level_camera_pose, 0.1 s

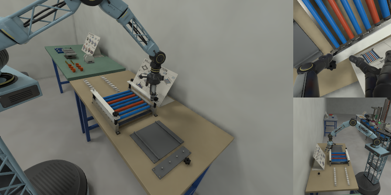R 91 521 868, 0 100 0, -6 0 100, 49, tips 0 -41 177, 30 124 157, 0 32 178, -30 123 159. Base. Camera 1519, 6 53 84, 99 -10 0
R523630467500600500494500600049t500500500i500500500m500500500r500500500 B500500500

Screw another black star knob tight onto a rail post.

R521630464500600500486500599043t500506499i500499501r500503497
